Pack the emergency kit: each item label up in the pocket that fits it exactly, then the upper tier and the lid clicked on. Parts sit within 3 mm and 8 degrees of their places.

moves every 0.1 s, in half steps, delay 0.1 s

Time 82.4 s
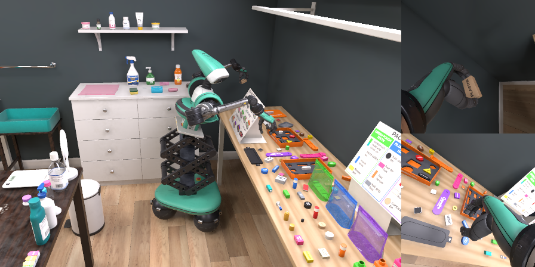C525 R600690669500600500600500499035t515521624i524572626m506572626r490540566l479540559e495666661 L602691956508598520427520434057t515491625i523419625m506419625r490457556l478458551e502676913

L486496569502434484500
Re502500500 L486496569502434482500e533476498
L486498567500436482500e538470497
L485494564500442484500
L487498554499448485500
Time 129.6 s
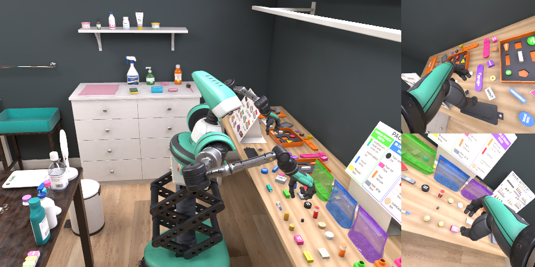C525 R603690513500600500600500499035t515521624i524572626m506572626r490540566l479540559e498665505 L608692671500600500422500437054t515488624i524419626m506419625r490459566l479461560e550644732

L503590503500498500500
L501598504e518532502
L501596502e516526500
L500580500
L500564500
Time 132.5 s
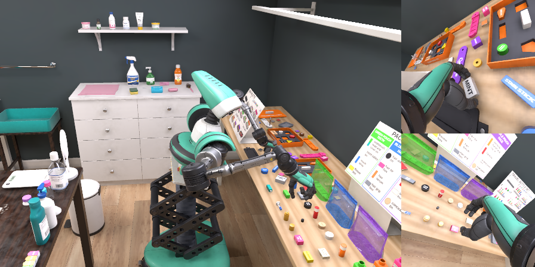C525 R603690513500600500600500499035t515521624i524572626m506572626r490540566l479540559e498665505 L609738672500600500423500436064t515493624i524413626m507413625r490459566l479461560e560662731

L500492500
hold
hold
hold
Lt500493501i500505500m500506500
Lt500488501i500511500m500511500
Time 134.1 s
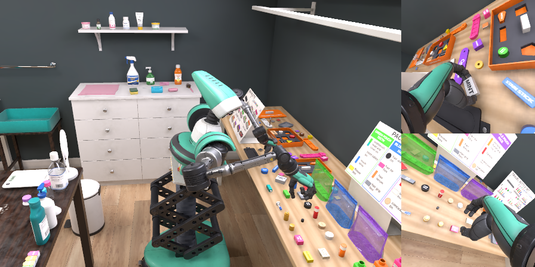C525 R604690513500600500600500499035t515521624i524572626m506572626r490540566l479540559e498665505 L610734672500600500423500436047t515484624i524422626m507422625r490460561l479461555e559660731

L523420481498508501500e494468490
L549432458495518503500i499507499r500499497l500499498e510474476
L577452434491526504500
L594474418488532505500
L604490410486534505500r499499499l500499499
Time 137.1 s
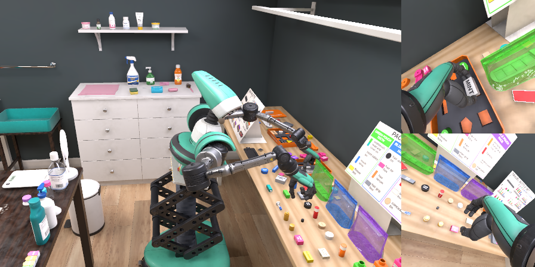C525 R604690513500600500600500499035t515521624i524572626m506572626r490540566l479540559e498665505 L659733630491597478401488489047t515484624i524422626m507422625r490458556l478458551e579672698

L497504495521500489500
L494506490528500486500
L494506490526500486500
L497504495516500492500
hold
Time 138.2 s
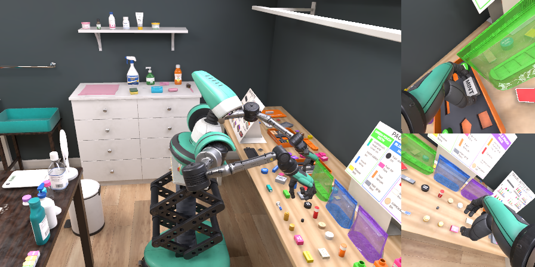C525 R604690512500600500600500499035t515521624i524572626m506572626r490540566l479540559e498665505 L658734630500600497401500488048t515484624i524422625m506422625r490458556l478458551e579669693

Lt500501500i500498500m500498500
Lt500501500i500497500m500497500
Lt500502500i500497500m500497500
Lt500503500i500497500m500497500
Lr500502503l500501501
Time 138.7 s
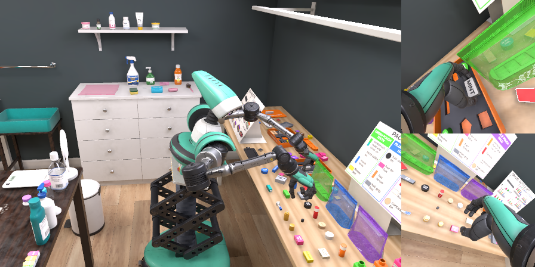C525 R604690512500600500600500499035t515521624i524572626m506572626r490540566l479540559e498665505 L658734630500600497401500488054t515487625i524418625m506418625r490458556l478458551e579669693

Li500499500m500499500r500502506l501502505
Lr500502506l500502504
L498488500r500500503l501502504
L498470500r500500502l500501504
L496448501500502500500r500500502l501500504e494470507
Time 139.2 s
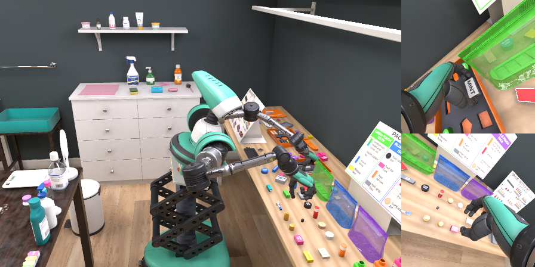C525 R604690513500600500600500499035t515521624i524572626m506572626r490540566l479540559e498665505 L658733630500600497401500488057t515489625i524417625m506417625r490460562l478461556e579669693

L491432502500504500500r500501503
L471430511502514500500r500500502
L439440522502530500500r500500502l500500501
L407460535502544500500e462470606
L385478542502554500500e449478619
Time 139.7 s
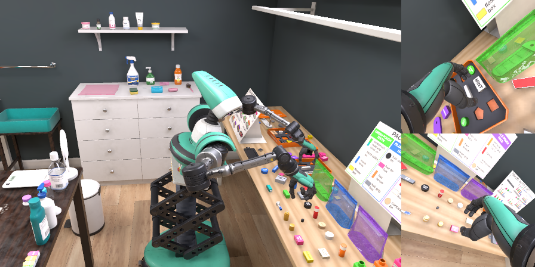C525 R604691512500600500600500499035t515521624i524572626m506572626r490540566l479540559e498665505 L650718632500600498400500502057t515489625i524417625m506417625r490460565l479461560e576661701

L378494545502558500500e441492617
L381498543502558500500e437506608
L392508538501552502500e442514589
L410512532501544502500e445514573
L432522525501534502500
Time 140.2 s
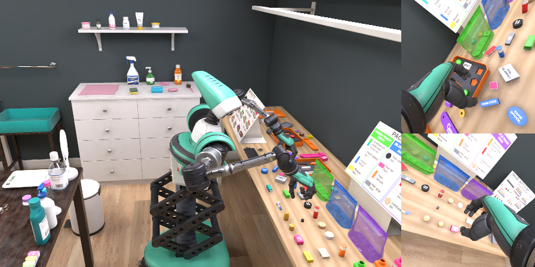C525 R603690513500600500600500499035t515521624i524572626m506572626r490540566l479540559e498665505 L622717642501600500412501547057t515489625i524417625m506417625r490460566l479461560e562659728

L457530516500522502500
L478534507500512502500
L491532502
L498522500
hold
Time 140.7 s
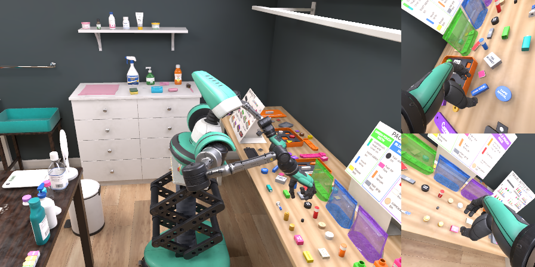C525 R604690513500600500600500499035t515521624i524572626m506572626r490540566l479540559e498665505 L614724645500600500419500559057t515489625i524417625m506417625r490460566l479461560e556664736

L500502500
hold
hold
L498510500t500495500i500506500m500506500
L498520500t500489500i500511500m500511500
L498532500t500489500i500512500m500512500
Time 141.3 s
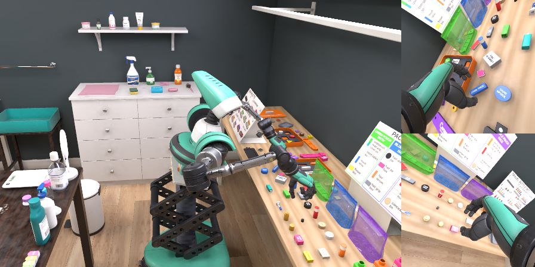C525 R604690513500600500600500499035t515521624i524572626m506572626r490540566l479540559e498665505 L613726645500600500419500559052t515487625i524420625m506420626r490460566l479461560e557664735

L498538500t500499500i500501500m500501500
L498542500t501494499i500503499m500503499r500500499l500500499e507514496
L498540500t500497500i500503500m500503500r500500501l501500500e508512494
L500532500e505510497
L500526500t500499500i500501500m500501500r500500501
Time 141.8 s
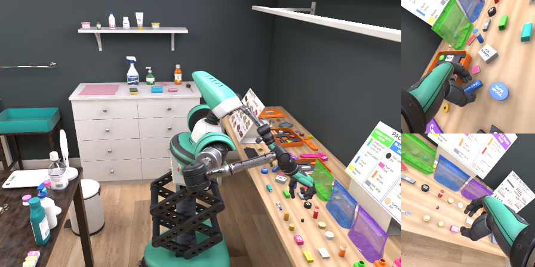C525 R604690513500600500600500499035t515521624i524572626m506572626r490540566l479540559e498665505 L613735645500600500419500559033t515477624i524429625m506429625r490460566l479461559e558668735

L498518500t501492499i499504500m500504499r500500498l500500499
L500512500t500499500i500501500m500501500r500499500l499500500
L500506500
Lr500500501
Lm500499500l501500500
Lt500502500
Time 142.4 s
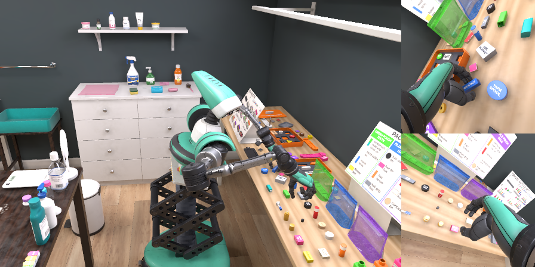C525 R603690512500600500600500499035t515521624i524572626m506572626r490540566l479540559e498665505 L613738645500600500419500559028t515475624i524431625m506431625r490460566l478461560e559670735

hold
L500502502
L500492500t500502501i500499500
L500488500
hold
Lt500499500
hold
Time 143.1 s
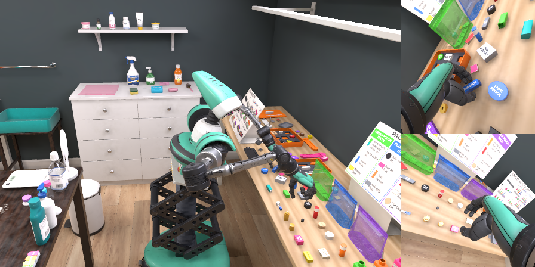C525 R604690513500600500600500499035t515521624i524572626m506572626r490540566l479540559e498665505 L613737645500600500419500559031t515477625i524431625m506431625r490460566l479461560e558669735

hold
Lt500493500i500505500m500505500
hold
Li500505500m500505500
Lt500495500i500505500m500505500
Lt500495500i500505500m500505500
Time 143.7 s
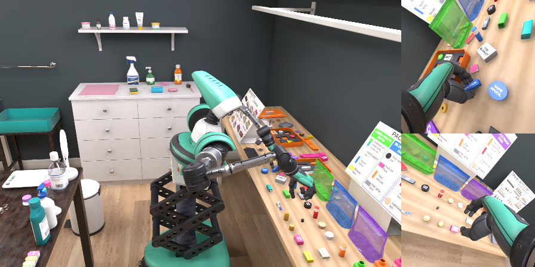C525 R604690513500600500600500499035t515521624i524572626m506572626r490540566l479540559e498665505 L613737645500600500419500559019t515470625i524436625m506436625r490460566l479461560e558669735

Lt500494500i500505500m500505500
Lt500498499i500501500m500501500
Lt500493498i499503499m500503499r500500499
Lt501488496i499505498m499505497r500500497l500500497
Lt501484495i499507498m499507497
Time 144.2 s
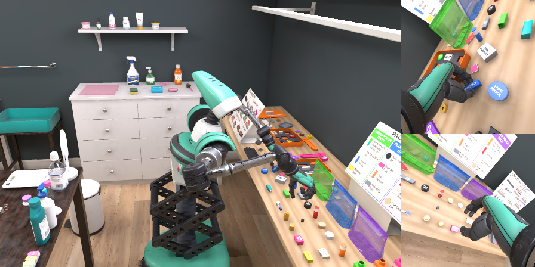C525 R604690513500600500600500499035t515521624i524572626m506572626r490540566l479540559e498665505 L613737645500600500419500559014t515467625i524439626m507439626r490460566l479461559e558669735

L500488500i499507498r500500497
L500468500m500507497r500500497l501499498
L502442500i499508497r500500497l501499498
L506422501502502500500r500500497l501499498e489462504
L525418506502514500500r500500497l500500498
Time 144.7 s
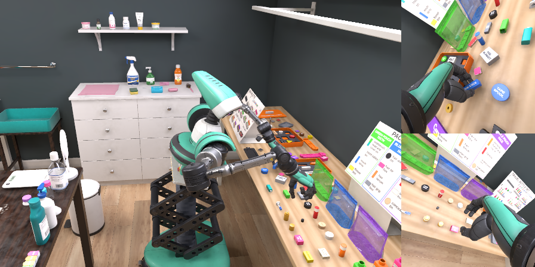C525 R604690513500600500600500499035t515521624i524572626m506572626r490540566l479540559e498665505 L614729645500600500419500559012t515467625i524440625m506439625r490460561l479460555e558667735

L554430513503532503500
L584452520505548505500i498507498r500499497l500500498
L605472523507560506500
L613490525507564506500
L607500524507562506500t502485495i499507498r499499499l500499499
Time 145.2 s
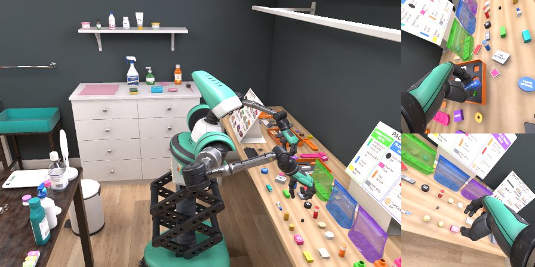C525 R604690513500600500600500499035t515521624i524572626m506572626r490540566l479540559e498665505 L632716650497600505445495583012t515467625i523439625m506439625r491459557l479460552e562665730

L597504523505556505500
L584510520503548505500
L564520517501538502500r500499499l500499499
L542532512502524500500
L525538508502512499500
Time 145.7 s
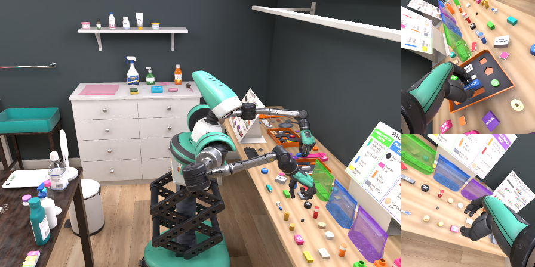C525 R604690512500600500600500499035t515521624i524572626m506572626r490540566l479540559e498665505 L652719654495600509484491598012t515466624i524439625m506439625r490458556l478458551e577673706

L511534505502506499500
L503524503
L500512502
hold
hold
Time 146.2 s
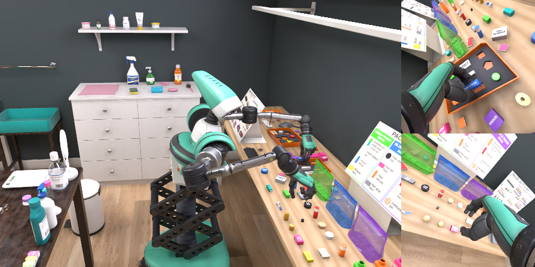C525 R604690513500600500600500499035t515521624i524572626m506572626r490540566l479540559e498665505 L655726655496599510488490599012t515466624i524439625m506439625r490458556l478458551e579677700

L500498500
hold
L500502500e500494500
L501508502498498500500
L501514504
L501522502496498501500
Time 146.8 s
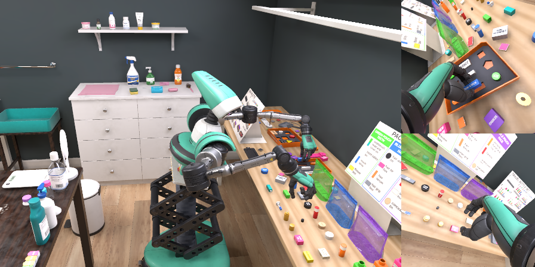C525 R604690512500600500600500499035t515521624i524572626m506572626r490540566l479540559e498665505 L655727656496599509487490599012t515466624i524439625m506439625r490458556l478458551e579676701

L500524500
L500522500
L500518500
L500516500
L500510500
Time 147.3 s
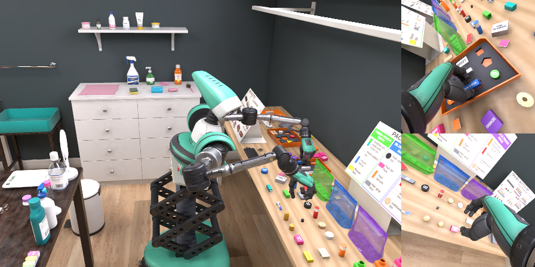C525 R604690513500600500600500499035t515521624i524572626m506572626r490540566l479540559e498665505 L655732656495600508487492599012t515466624i524439625m506439625r490458556l478458551e578680701

L500506498
L499504498503500497500
L497504497507500496500
L496502499507500496500
hold
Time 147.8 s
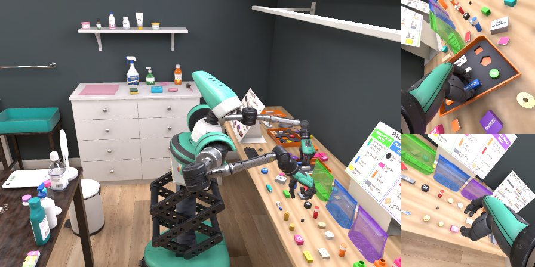C525 R604690513500600500600500499035t515521624i524572626m506572626r490540566l479540559e498665505 L655734655497599511487489599012t515466624i524439625m506439625r490458556l478458551e578680702

hold
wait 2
L500498500
L501496502
hold
hold
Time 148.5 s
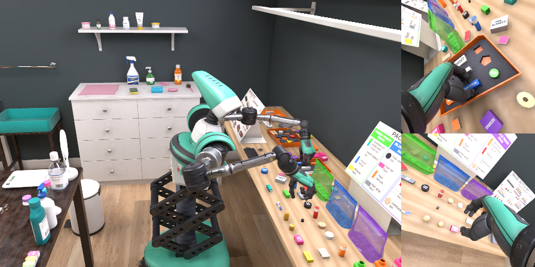C525 R604690513500600500600500499035t515521624i524572626m506572626r490540566l479540559e498665505 L655734656498599511487488598012t515466624i524439625m506439625r490458556l478458551e578680702

hold
R499504520500492500500t500495501i500505500m500505500 Lt501491497i499505498m500504498
R497508547500484500500t500492501i500508500m500508500 Lt500499500i500501500m500501500
R495514579500472500500t500493500 Lt500501500i500499500m500499500
R494518603500464500500 Lt500501500i500498500m500498500
R493524624500456500500 Lt500501500i500498500m500498500
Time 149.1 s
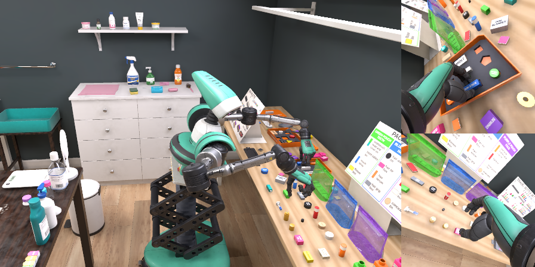C525 R603692521500600500600500509049t515515625i524578626m506579626r490540566l479540559e499666505 L655734655498599511487488598014t515468625i524438626m507438625r490458556l478458551e578680702

R493524634500454500500 Lt500502500i500497500m500497500
R494526638502452500500e551516485 Lt500503500i500497500m500497500
R494526638502450500500e566520483 Li500498500m500498500r500501502l500501501
R494526638502450500500e582522485 Lr500503503l501502505
R492526638502452500500 L500494500r500501506l500501503
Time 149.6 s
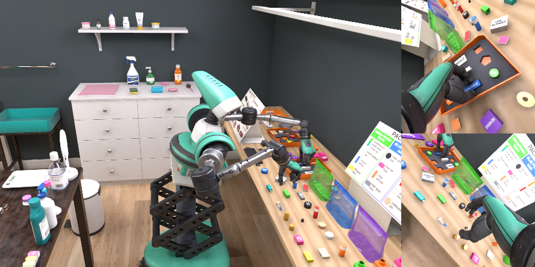C525 R601699554500600499588500548051t515514624i524580626m506580626r490540566l479540559e509669502 L655734656498599511487488598021t515471625i524435626m507434625r490458556l478458551e578680702

R491528640502452500500 L498480500r500501504l501502506
R493526640502450500500 L498458500r500500503
R494526638502450500500 L495440503r500500502e494466509
R494526636500452500500 L486432509500496500500r500500502l500500502
R492526636500454498500e641550556 L461434526500488498500r500500502
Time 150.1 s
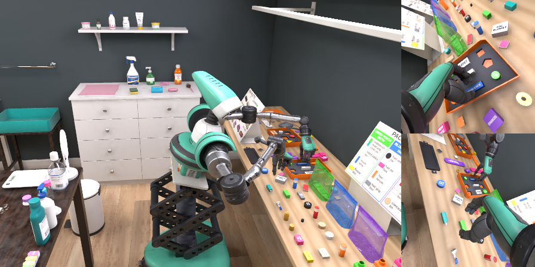C525 R600705586500600499563501578051t515514624i524580626m506580626r490540566l479540559e539677502 L655728655498599511487488598022t515471625i524435626m507434625r490460562l479461558e578676703

R490526635502454499500e630542574 L434448544499480498500r500500502
R491524632502454499500e618538584 L407466562499472498500r500500502
R492526628500456500500e607536594 L391478568497466497500
R494530612500460500500e585532590 L384492573497464497500
R496530594502466499500e561526578 L384492573497464497500
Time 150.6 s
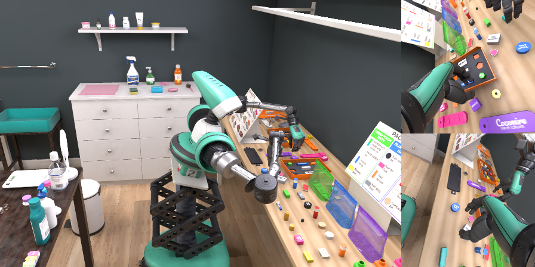C525 R598712623499600499523501597051t515514624i524580626m506580626r490540566l479540559e572688522 L637715667499599511468490594022t515471625i524435626m507434625r490460565l479461559e563669730

R497534563502476499500 L384494573498464500500
R497540538502486499500 L384494571498464500500
R500536516 L384494571498464500500
R499530506 L384494573498464500500
R499518498500500500500 L385494575498464500500
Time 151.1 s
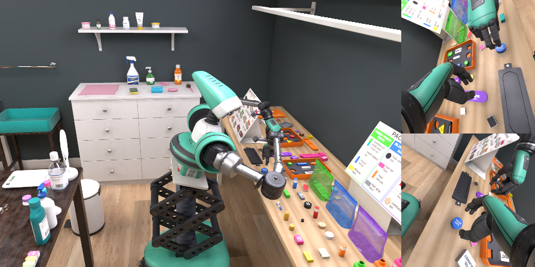C525 R597721638500600500504500600051t515514624i524580626m506580626r490540566l479540559e581694534 L608713684500600508440494580022t515471625i524435626m507434625r490460566l479461559e530671752

L387492578498464500500
R500500500 L395488586498460500500
L405484595498456500500e347548480
L430476604498454500500e378546469
L456466613498452500500e415538469
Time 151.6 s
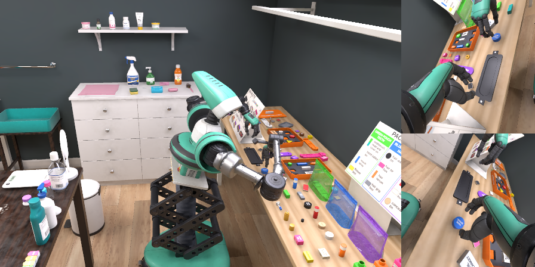C525 R597723638500600500504500600051t515514624i524580626m506580626r490540566l479540559e581695534 L581711704500600505417497555022t515471625i524435626m507434625r490460566l479461559e490681754

L477458622498450500500e448524477
L488454627498448500500e471514485
L492454628498448500500e485506492
L492452628498448500500e494498499
L490458617498452500500e500494500
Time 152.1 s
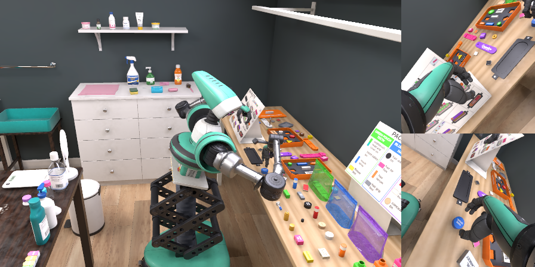C525 R597723638500600500504500600051t515514624i524580626m506580626r490540566l479540559e581695534 L574701734500600502401500515022t515471625i524435626m507434625r490460566l479461559e476688749

L493462605498456500500e507492506
L496468587498464500500
L495474571500470502500
L496480550500478502500
L498486534500486500500
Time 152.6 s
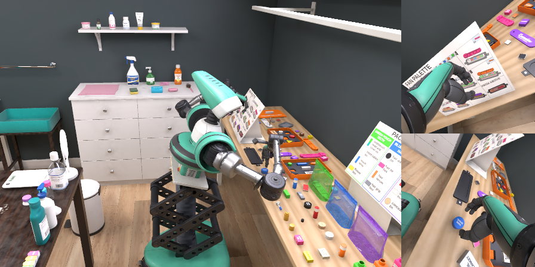C525 R597723638500600500504500600051t515514624i524580626m506580626r490540566l479540559e581695534 L573693756500600500401500483022t515471625i524435626m507434625r490460566l479461559e477686749

L498492518
L499496506502498500500
hold
hold
L500500500
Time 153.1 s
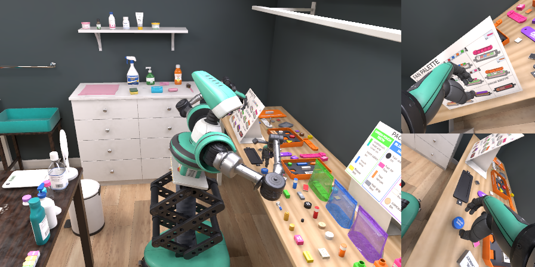C525 R597723638500600500504500600051t515514624i524580626m506580626r490540566l479540559e581695534 L572690763500600500403500474022t515471625i524435626m507434625r490460566l479461559e477685750

hold
L500502500
hold
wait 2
R500510500
R500520500
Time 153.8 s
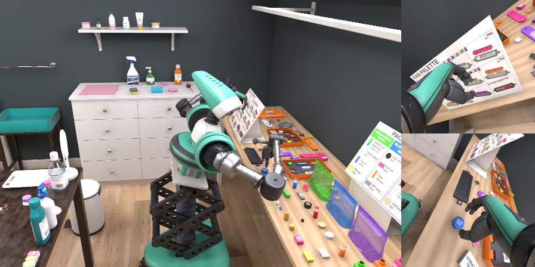C525 R597723638500600500504500600051t515514624i524580626m506580626r490540566l479540559e581695534 L572691763500600500403500474022t515471625i524435626m507434625r490460566l479461559e477685750

R500532502
R501538502
R501542502
R500540502
R498532500
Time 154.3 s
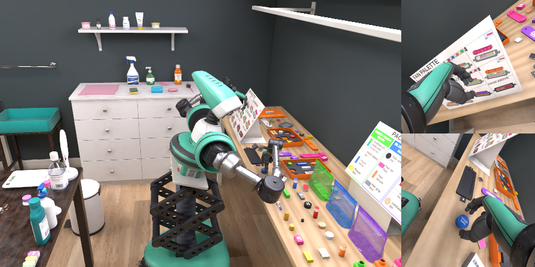C525 R597731639500600500504500600051t515514624i524580626m506580626r490540566l479540559e580699534 L572691763500600500403500474022t515471625i524435626m507434625r490460566l479461559e477685750

R498524500
R500518500
R500512500
R500506500
hold
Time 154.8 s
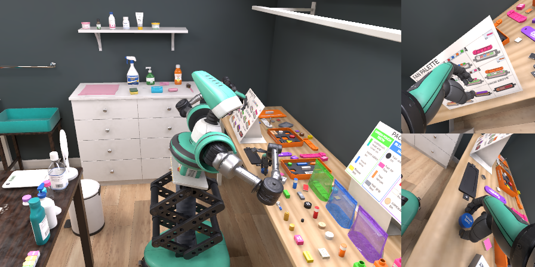C525 R597737639500600500504500600051t515514624i524579625m506579625r490540566l479540559e579701534 L572690763500600500403500474022t515471625i524435626m507434625r490460566l479461559e477685750

hold
R500496498i500501500m501502500
R501488496
hold
R500492498m500499500
hold
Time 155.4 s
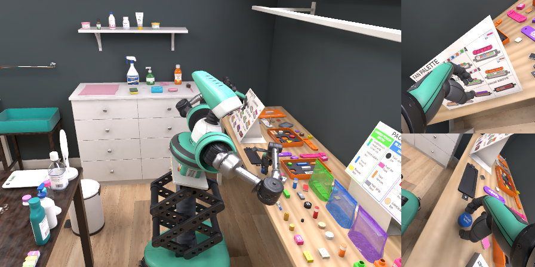C525 R597736638500600500504500600052t515514624i524580625m507581625r490540566l479540559e579700533 L572691763500600500403500474022t515471625i524435626m507434625r490460566l479461559e477685750

hold
hold
Rt500506500i500494500m500495500 L486500507500496500500
Rt500511500i500489500m500489500 L470500515500490500500
Rt500512500i500488500m500488500 L446500526500484500500
Rt500502500i500499500m500499500 L434498534500480500500e462524479
